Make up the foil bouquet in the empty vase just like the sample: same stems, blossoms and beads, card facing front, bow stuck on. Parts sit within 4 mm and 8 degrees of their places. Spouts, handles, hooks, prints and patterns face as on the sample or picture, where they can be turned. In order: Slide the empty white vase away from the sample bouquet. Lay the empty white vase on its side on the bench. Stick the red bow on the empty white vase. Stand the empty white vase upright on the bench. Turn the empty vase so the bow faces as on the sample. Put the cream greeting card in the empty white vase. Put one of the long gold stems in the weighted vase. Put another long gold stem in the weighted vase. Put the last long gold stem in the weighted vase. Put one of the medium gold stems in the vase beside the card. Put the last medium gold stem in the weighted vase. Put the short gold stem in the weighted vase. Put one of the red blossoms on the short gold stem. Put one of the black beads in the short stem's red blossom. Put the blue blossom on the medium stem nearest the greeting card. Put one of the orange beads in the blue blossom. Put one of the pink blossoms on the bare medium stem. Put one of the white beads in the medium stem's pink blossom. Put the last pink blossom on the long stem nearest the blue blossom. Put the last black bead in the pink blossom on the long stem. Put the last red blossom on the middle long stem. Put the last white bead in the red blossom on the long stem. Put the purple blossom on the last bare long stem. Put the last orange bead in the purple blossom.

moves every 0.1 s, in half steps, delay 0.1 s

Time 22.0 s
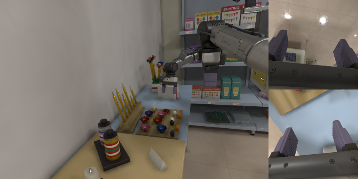C518 R552610531488598484418500557072e621549581 L569552406500600500533500594094e589532331

R467548425520500485500e419510411
R473536441517500488497
R481524458511500493500
R491514477505500495497
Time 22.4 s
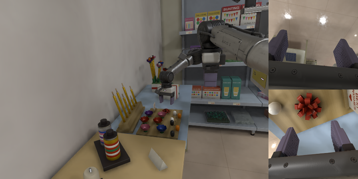C518 R545620516499600498418500557066e608552564 L569552405500600500533500594094e589532331

R497506492
R500502500500500500497
hold
hold
